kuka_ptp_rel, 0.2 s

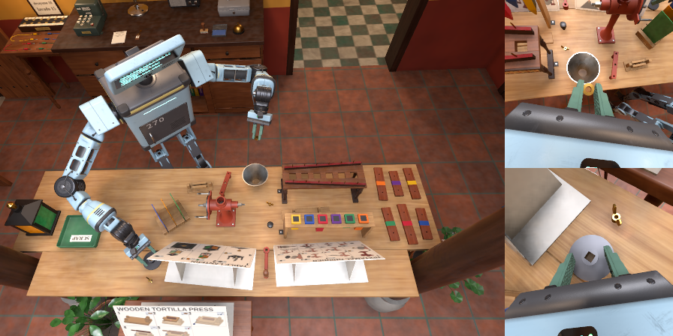R joints 58 60 -64 85 -122 38 17, 566 -419 30, 56 11 -82, 20 -98 0, 54. L joints 50 65 -17 117 -90 82 -16, 454 314 292, 34 -46 -82, -81 -59 0, 19. Torso joints 479. Base. Camera 1187 -167 1454, -44 26 -86, 58 81 -5

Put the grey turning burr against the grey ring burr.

R: PTP_REL {A1 -0.17, A2 -0.80, A3 -0.10, A4 -1.26, A5 0.03, A6 -0.57, A7 -0.55}
L: PTP_REL {A1 -0.05, A2 0.05, A3 0.05, A4 0.06, A5 0.03, A6 -0.03, A7 0.01}
L: GRIP(0.5)
